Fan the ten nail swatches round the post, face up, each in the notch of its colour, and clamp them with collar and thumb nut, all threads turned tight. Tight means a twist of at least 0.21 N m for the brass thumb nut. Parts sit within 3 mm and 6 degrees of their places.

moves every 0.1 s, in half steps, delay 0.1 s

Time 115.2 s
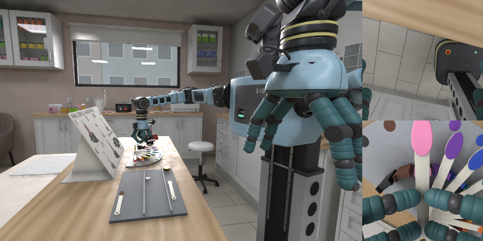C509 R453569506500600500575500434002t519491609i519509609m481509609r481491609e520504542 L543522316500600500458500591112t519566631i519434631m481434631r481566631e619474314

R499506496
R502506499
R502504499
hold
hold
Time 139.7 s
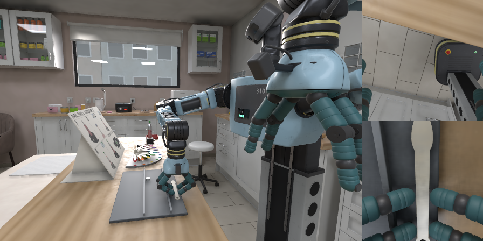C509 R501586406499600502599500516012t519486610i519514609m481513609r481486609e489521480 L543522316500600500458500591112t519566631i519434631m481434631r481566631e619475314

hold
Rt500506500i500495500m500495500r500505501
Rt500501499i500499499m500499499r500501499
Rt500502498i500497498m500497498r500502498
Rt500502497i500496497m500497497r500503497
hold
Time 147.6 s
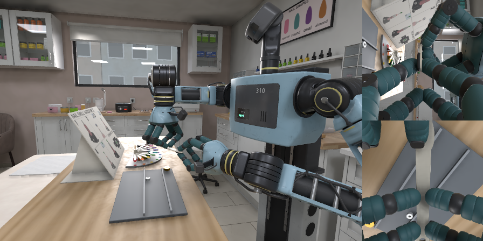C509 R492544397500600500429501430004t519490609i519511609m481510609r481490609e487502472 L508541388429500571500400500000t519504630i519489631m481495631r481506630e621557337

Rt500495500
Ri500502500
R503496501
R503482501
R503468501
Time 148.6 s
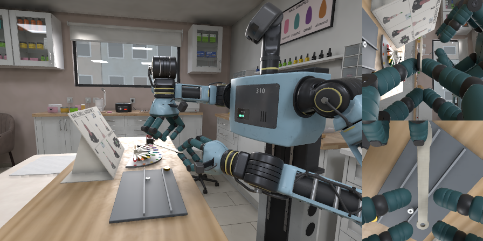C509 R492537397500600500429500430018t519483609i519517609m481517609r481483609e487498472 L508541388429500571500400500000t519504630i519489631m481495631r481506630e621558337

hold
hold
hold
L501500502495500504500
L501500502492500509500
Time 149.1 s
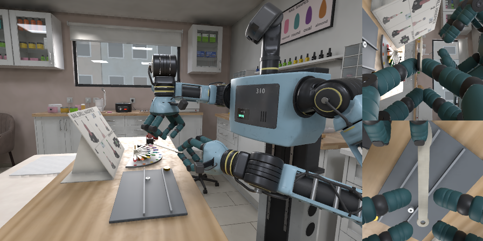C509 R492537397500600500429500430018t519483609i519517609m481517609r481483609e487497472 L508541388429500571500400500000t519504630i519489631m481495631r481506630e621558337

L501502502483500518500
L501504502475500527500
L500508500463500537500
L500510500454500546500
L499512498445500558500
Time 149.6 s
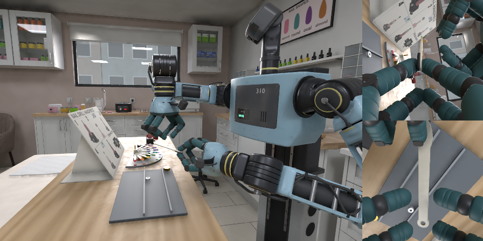C509 R492537397500600500429501430018t519483609i519517609m481517609r481483609e488497472 L508543387430500571516403516000t519504630i519489631m481495631r481506630e621559339

L497512497437500566500
L494512496429500573500
L492512494421500580500
L491510490414500586500
L488508489412500591500
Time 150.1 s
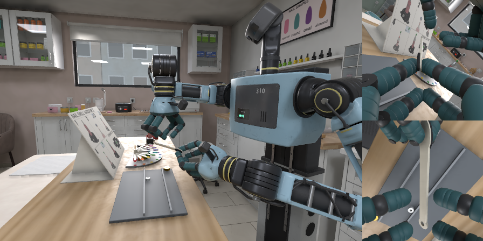C509 R492537397500600500429501430018t519483609i519517609m481517609r481483609e488497472 L507545386430500571556438555000t519504630i519489631m481495631r481506630e621561344

L488506487408500594500i500517492
L486502488407500597500
L485498486405500598500
L486494488407500597500
L488490489410500592500
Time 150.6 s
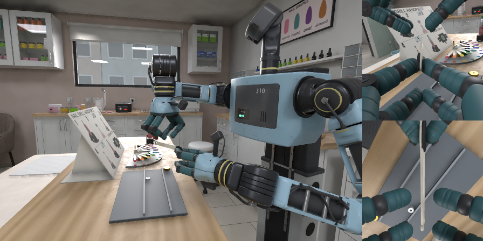C509 R492537397500600500429501430018t519483609i519517609m481517609r481483609e488497472 L504546383430500571569524568000t519505630i519489631m481495631r481506630e617564348

L491488490413500589500
L493486492418500585500
L494486494424500579500
L496486495432500570500
L497486497440500563500
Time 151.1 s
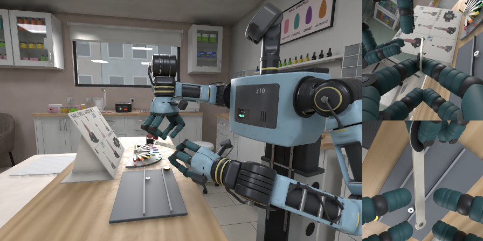C509 R492537397500600500429501430018t519483609i519517609m481517609r481483609e488497472 L502544381430500572534588534000t519505630i519489631m481495631r481506630e614566349

L499486498449500552500
L500490500459500543500
L501492502470500531500
L501494502480500521500
L503496501487498512500
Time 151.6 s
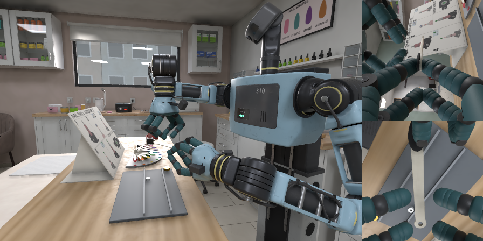C509 R492537397500600500429501430018t519483609i519517609m481517609r481483609e488497472 L501542381430500572504600504000t519505630i519489631m481495631r481506630e612566350

hold
hold
hold
hold
R506512504497496499500 Lt500491496
R508524506
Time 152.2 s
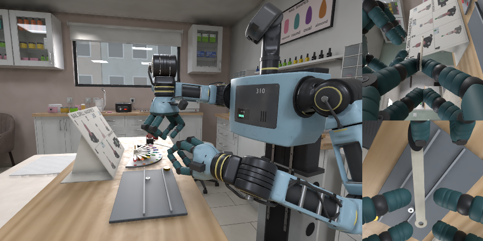C509 R492537397500600500429501430018t519483609i519517609m481517609r481483609e488497472 L501542381430500571500600500000t519505630i519489631m481495631r481506630e612566350

R508532506496496499500
R506532504497496499500
R503530503
R503526501
R503516501
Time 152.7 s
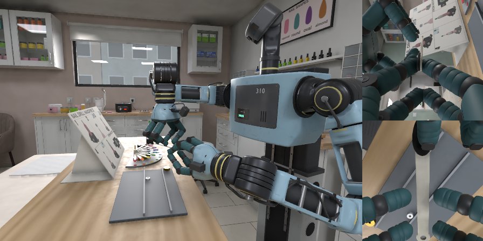C509 R493542398501600499431500428018t519483609i519517609m481517609r481483609e487500473 L501542381430500571500600500000t519505631i519490631m481495631r481506630e612566350

R503508501
hold
hold
Rt500505500i500495500m500495500r500505500
hold
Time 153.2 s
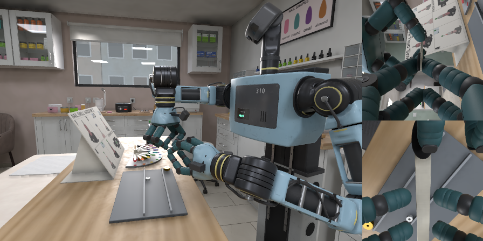C509 R493544397501600499431500428018t519483609i519517609m481517609r481483609e487501474 L501542381430500571500600500000t519505631i519490631m481495631r481506630e612566350

Rt500505500i500495500m500495500r500505500
Rt500505500i500495500m500495500r500505500
Rt500501499i500498499m500499499r500501499
Rt500502498i500496497m500497497r500503498
Rt500503497i500495496m500495496r500504497
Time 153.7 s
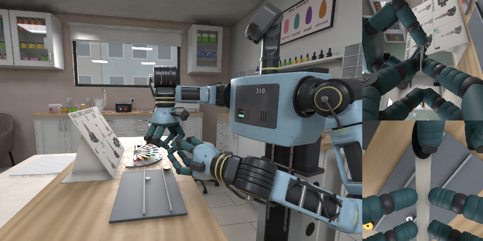C509 R493544397502600499431500428008t519488610i519513610m481512609r481487609e487501474 L501542381430500571500600500000t519505631i519490631m481495631r481506630e612566350

Rm500496497r500504497
Rt500502498
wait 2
Lt500495498i500509496m500508496r500492496
Lt500501500i500501500m500499500r500499500
Lt500502500i500498500m500498500r500502500
Lt500504500i500496500m500496500r500504500
Lt500511500i500489500m500489500r500510500
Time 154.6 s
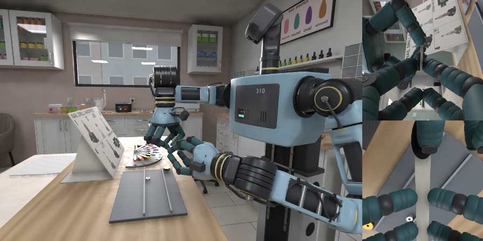C509 R493544397502600499431500428008t519488609i519512609m481512609r481488609e487501474 L502542381430500571500600500003t519507631i519488631m481493631r481508631e612566350

Lt500514500i500487500m500488500r500511500
Lt500510500i500493500m500490500
Li500499500
Li500503500
Lr500501500
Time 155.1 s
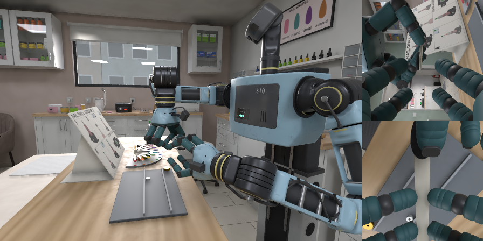C509 R493544397502600499431500428008t519488609i519512609m481512609r481488609e487501474 L501542381430500571500600500026t519520631i519478631m481481631r481519631e612566350

hold
hold
R488500516 L515498489
R475502533 L529498474
R463506560500488500500 L544498459
R458512585500472500500 L551498448
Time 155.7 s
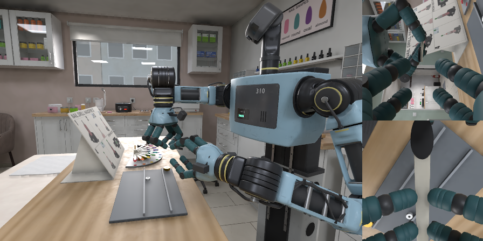C509 R491545400502600499431500428008t519488609i519512609m481512609r481488609e487502475 L504541378430500571500600500024t519520631i519480631m481480631r481520631e614566350

R456522613501450502500 L556494440
R455532636501432502500 L556488434
R456538651503420501500 L558480425
R454540658503416501500 L558474418
R454542659503414501500e553508639 L559470414
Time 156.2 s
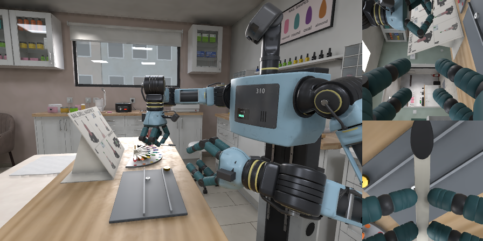C509 R481550424501600499464499407008t519488609i519512609m481512609r481488609e488505497 L515539365429500571500600500024t519520631i519480631m481480631r481520631e623563348

R455542661503414501500e564500633 L558468412501502502500e520482479
R455540661503412501500 L557466410
R455538661503412501500 L557466410
R453532662503412501500 L556466413
R451528663501414502500 L552468418
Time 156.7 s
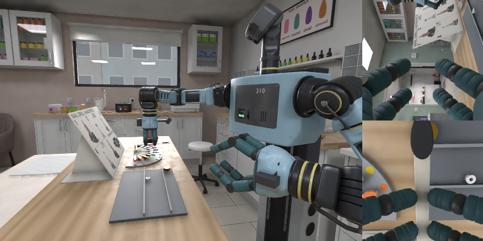C509 R471558456501600499523499403008t519488609i519512609m481512609r481488609e500506524 L526533347430500571500600500024t519520631i519480631m481480631r481520631e628559344

R450524665501416502500 L544474433
R447520664501418502500 L534480449
R447514664503420501500 L521488468
R445512664503420501500
R445510664503420501500
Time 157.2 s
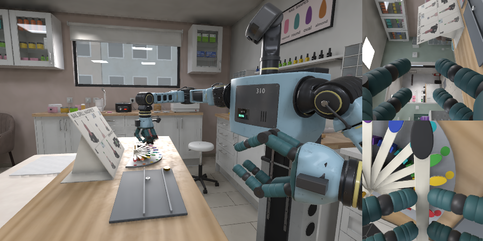C509 R460563488501600499572499431008t519488609i519512609m481512609r481488609e516504539 L534529336430500571500600500024t519520631i519480631m481480631r481520631e629557341

R446512660503420501500
R452514646503428501500 L502498499
R458516625501436502500
R467518586501446504500
R476520550501456504500
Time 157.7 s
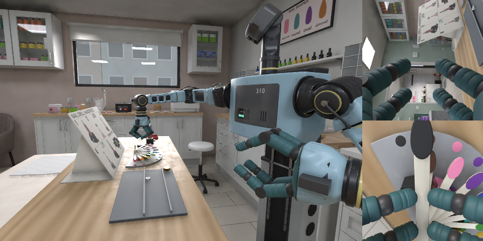C509 R450566517501600499597498475008t519488609i519512609m481512609r481488609e521503542 L534529336430500571500600500024t519520631i519480631m481480631r481520631e629557340

R486520521503470503500
R492516509
R499510503
hold
R502502499
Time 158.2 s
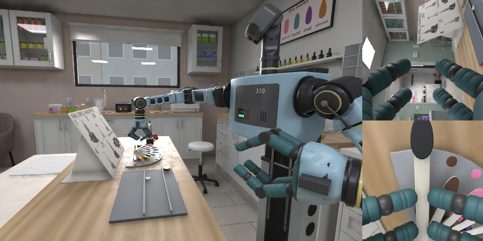C509 R447569521500600500600500491008t519488609i519512609m481512609r481488609e520504542 L534529336430500571500600500024t519520631i519480631m481480631r481520631e629557340

R502500499500500500500
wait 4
L504500499
R503498497
hold
hold
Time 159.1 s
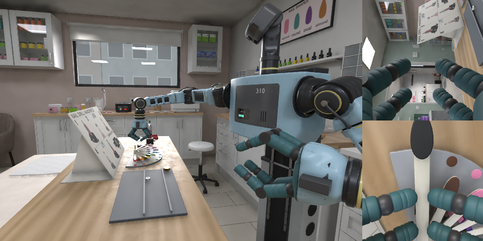C509 R447570521500600500600500491008t519488609i519512609m481512609r481488609e520504542 L534529335430500571500600500024t519520631i519480631m481480631r481520631e629557340

Rt500502500i500496496r500504497
hold
hold
R500498481
R499500463
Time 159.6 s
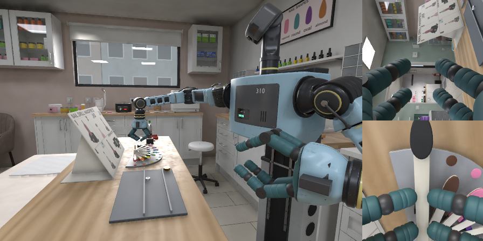C509 R447570520500600500600500491007t519488610i519511608m481511608r481489608e520504542 L534529335430500571500600500024t519520631i519480631m481480631r481520631e629557340

R497500444t500503498i500497500m500497499r500502500
R496502440
R496502449t500504500i500498503m500497502r500502503
R499502463i500498503r500503503
R499502477t500504501i500497502m500497502r500503502
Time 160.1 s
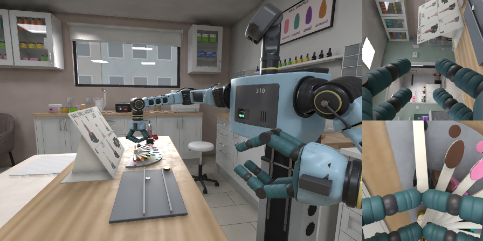C509 R446570510500600500600500491000t519493608i519507608m481507608r481493609e516505539 L534529335430500571500600500024t519520631i519480631m481480631r481520631e629557340

R501502489t500501500i500499500m500499500r500501500
Rt500502499i500497498m500497498r500502498
Rr500503498
Rm500497498r500503498 B499498500
B497488500
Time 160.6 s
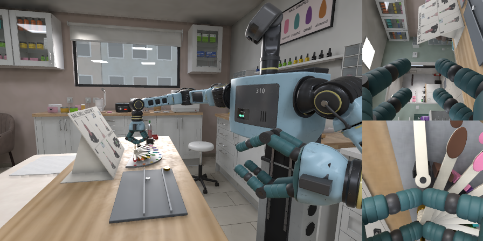C509 R446571509500600500600500491000t519494609i519506609m481506609r481493609e516505539 L534529335430500571500600500024t519520631i519480631m481480631r481520631e629557340

B494474500
B491464500
B490462500
B492468500
B496482500
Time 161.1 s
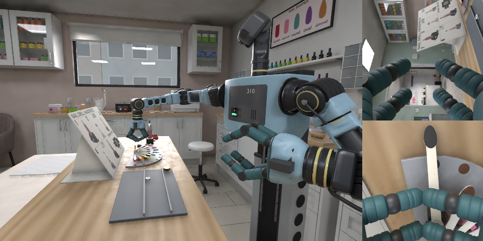C509 R443571528500600499600500491000t519494609i519506609m481506609r481494609e513505556 L531528355430500571500600499024t519520631i519480631m481480631r481520631e625557358

Rt500501499
Ri500498499
Rm500498499r500502499
hold
R501502510
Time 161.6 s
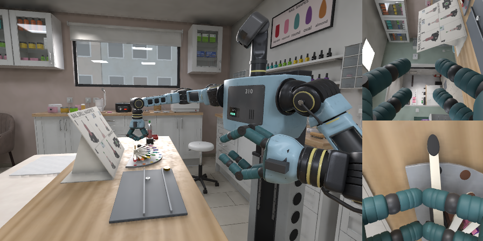C509 R443570526500600500600500491000t519494609i519506609m481506609r481493609e512505557 L531529353430499571500600500024t519520631i519480631m481480631r481520631e625557359

Rm500498498r500502498
hold
hold
R507498496488498502500t500500499i500499499m500499499r500501499
R511500494475496502500t500498499i500502499m500502499r500498499
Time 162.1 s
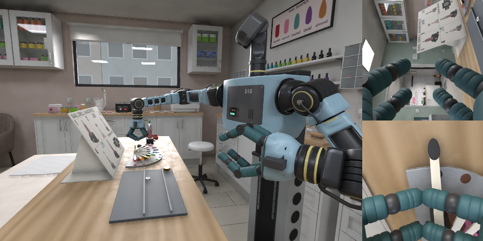C509 R443570527500600500600500491000t519494609i519506609m481506609r481493609e512505558 L530529354430500571500600500024t519520631i519480631m481480631r481520631e625557359

R515500493465494503500t500494500i500506500m500507500r500494500
R516500491461494502500t500492500i500508500m500508500r500492500
R516500491459494503500
R515500489459494503500t500497500
R515500489459494503500r500499500
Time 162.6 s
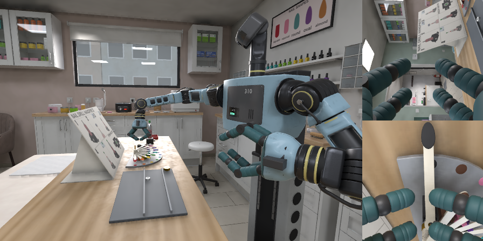C509 R446571524500596474600499496013t519485609i519514609m481514609r481486609e518503561 L530529354430500571500600500024t519520631i519480631m481480631r481520631e625557359

R516500491461496504500
R510498493472496503500t500501500i500499500m500499500
hold
R504498499
hold
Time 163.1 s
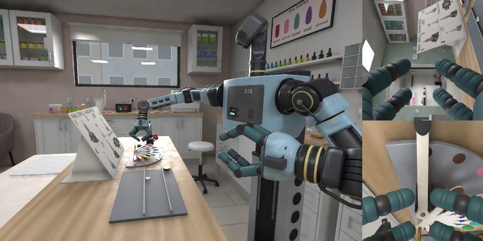C509 R447571523499590457600500498012t519486609i519514609m481514609r481485609e520503562 L530529354430500571500600500024t519520631i519480631m481480631r481520631e625557359

hold
hold
R503514503500502500500t500501500i500499500m500499500r500501500
R502530506t500502499i500496498m500496498r500504498
R502536506498502501500t500501500i500499500m500499500r500501500
R501534504t500502499i500497499m500497499r500503499
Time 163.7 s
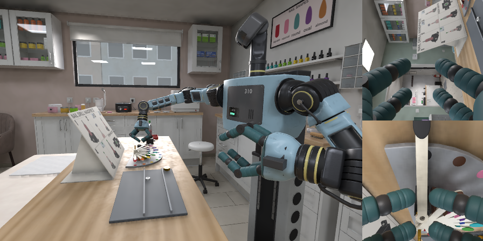C509 R447573523499590457600500498009t519487609i519513608m481513608r481486609e520503562 L530529354430500571500600500024t519520631i519480631m481480631r481520631e625557359

R503528503t500501500i500500501m500500501r500501500
R503522501t500502499i500497499m500497499r500503499
R504514499t500500501i500501501m500501501r500500501
R502506499
Rt500499501
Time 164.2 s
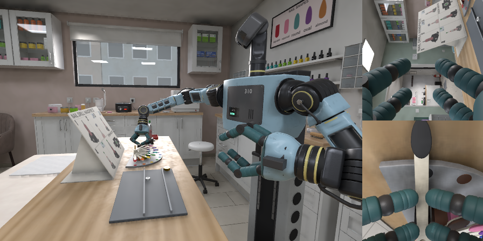C509 R447579524499590456600500498005t519489608i519510608m481510608r481489608e519504562 L530529354430500571500600500024t519520631i519480631m481480631r481520631e625557359

Rt500505501i500496501m500496501r500504501
Rt500505500
Rt500505500i500495500m500495500r500505500
Rt500500499i500499499m500499499r500501499
Rt500502497i500496496m500497496r500503496
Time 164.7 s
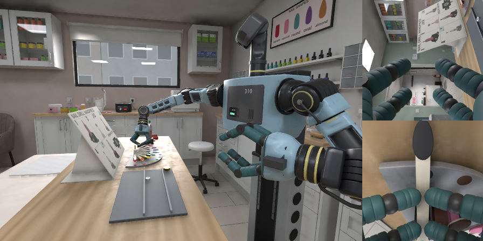C509 R447579524498590456600500497002t519491610i519509610m481509610r481491610e519504562 L531529354430500571500600500024t519520631i519480631m481480631r481520631e625557359

Rm500496496r500504496
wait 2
R502488499
R502476499
R502464499
R504458499502500499500
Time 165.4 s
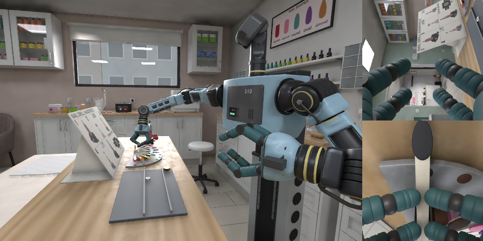C509 R447578524499590456600500497002t519491609i519509609m481509609r481491609e519504562 L530529354430500571500600500024t519520631i519480631m481480631r481520631e625557359

R503462497512502498500
R502468493525504498500
R501476491533504498500
R501478489539506498500
R503480489541506497500
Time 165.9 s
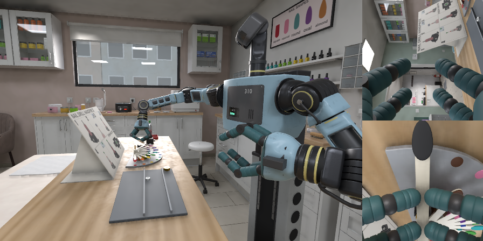C509 R447571523499594465600500496002t519491609i519509609m481509609r481491609e520503562 L530529354430500571500600500024t519520631i519480631m481480631r481520631e625557359

R503480489541506497500
R501480491541506497500
R501482491539506498500
R500490494529504499500
R501500496
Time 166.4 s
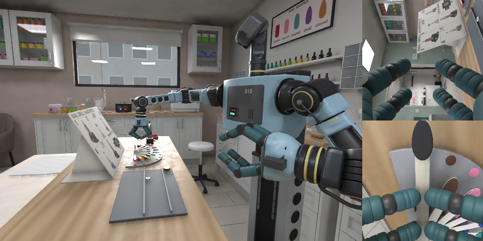C509 R448567522500600495600500491002t519491609i519509609m481509609r481491609e515504559 L530529354430500571500600500024t519520631i519480631m481480631r481520631e625557359

hold
hold
hold
hold
R500502481
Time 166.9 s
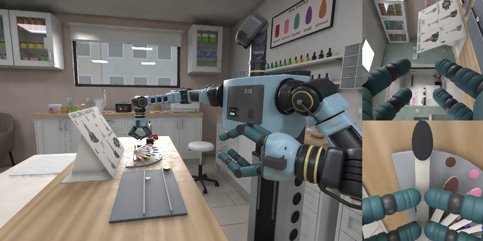C509 R447568522500600500600500491002t519491609i519509609m481509609r481491609e514505559 L530529354430500571500600500024t519520631i519480631m481480631r481520631e625557359

R498504461
R496504442
R496504436
R498504446
R500502460501498502500
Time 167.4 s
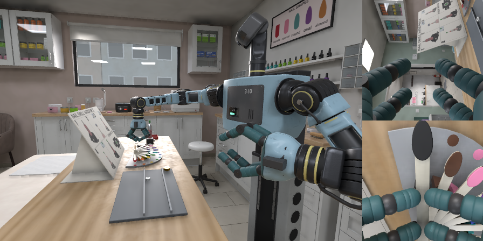C509 R447569513500600500600500491002t519491609i519509609m481509609r481491609e510506556 L530529354430500571500600500024t519520631i519480631m481480631r481520631e625557359

R501504477
R501504489
R501506496500500500500
R502506499
hold
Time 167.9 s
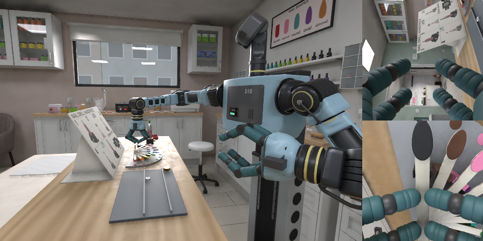C509 R446570509500600500600500492002t519491609i519509609m481509609r481491609e508508554 L530529354430500571500600500024t519520631i519480631m481480631r481520631e625557359

R503502501
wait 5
R503500501
hold
hold
R503506501
R501512502
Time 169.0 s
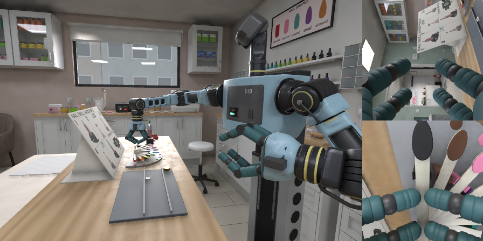C509 R446571509500600500600500491002t519491609i519509609m481509609r481491609e508508554 L530529354430500571500600500024t519520631i519480631m481480631r481520631e625557359

R501514502
R503514501
hold
hold
R503502501
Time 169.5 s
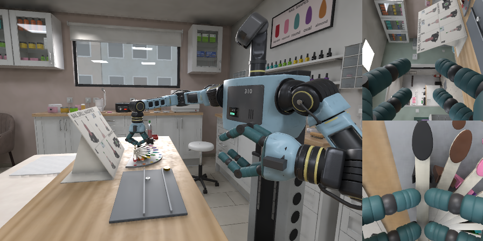C509 R446573509500600500600500491002t519491609i519509609m481509609r481491609e508508554 L530529354430500571500600500024t519520631i519480631m481480631r481520631e625557359

hold
hold
R503508501
R503514501t500501500i500497498m500497498r500503499
R503514501i500499499m500499499r500501500
Rt500499500i500501500m500501500r500499500
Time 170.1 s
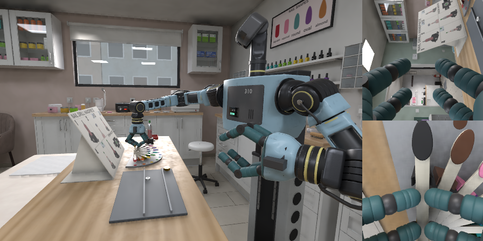C509 R446575509500600500600500491002t519491609i519509609m481509609r481491609e508508554 L530529354430500571500600500024t519520631i519480631m481480631r481520631e625557359

Rt500497499i500504500m500504500r500497499
Rt500496499i500504500m500505500r500496499
Rt500496500i500504500r500497500
Rm500502500
hold
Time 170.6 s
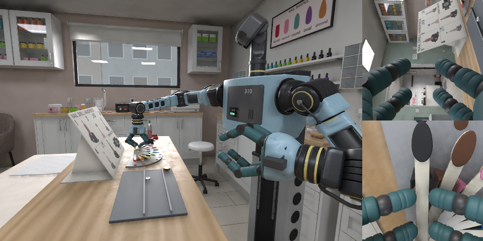C509 R446575509500600500600500491011t519487609i519513609m481514609r481487608e508509554 L530529354430500571500600500024t519520631i519480631m481480631r481520631e625557359

Rr500499500
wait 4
R502472499
R504448494500502500500t500494500i500506500m500506500r500494500
R517434467500516500500t500493500i500507500m500507500r500493500
R532438435500532500500
R549458398500550500500
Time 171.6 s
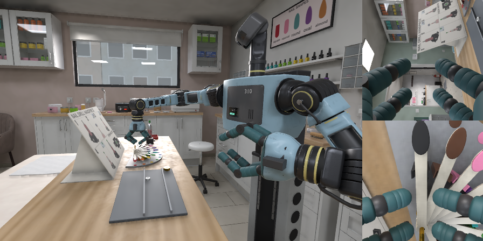C509 R448568507500600500599500487022t519481609i519519609m481519609r481481609e508508554 L530529354430500571500600500024t519520631i519480631m481480631r481520631e625557359

R560476374500562500500
R568490359499568498500
R571498354499570498500e444520438
R572508351499568498500e441520428
R572516351500566500500e440524416
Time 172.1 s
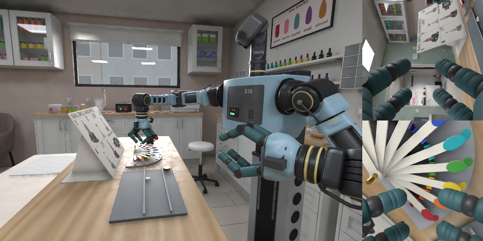C509 R460564481500600501585501447025t519479609i519521609m481521609r481479609e499511544 L530529354430500571500600500024t519520631i519480631m481480631r481520631e625557359

R573528353498568501500e445536406
R571538355498572501500e450544396
R570546358497574499500e457544392
R567550363497570499500
R561548376498562501500
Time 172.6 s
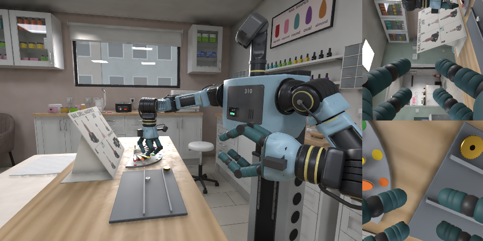C509 R472570455500600501554501416025t519479609i519521609m481521609r481479609e490517528 L530529354430500571500600500024t519520631i519480631m481480631r481520631e625556359

R554542393498552501500
R543534417498542501500
R532526442498530501500
R519516467498518501500
R510508484
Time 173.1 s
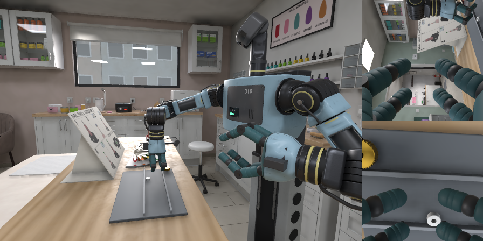C509 R482578434500600502522501402025t519479609i519521609m481521609r481479609e487524510 L531529354430500571500600500024t519520631i519480631m481480631r481520631e625557359

hold
hold
hold
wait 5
R485512500
R473524496498500501500
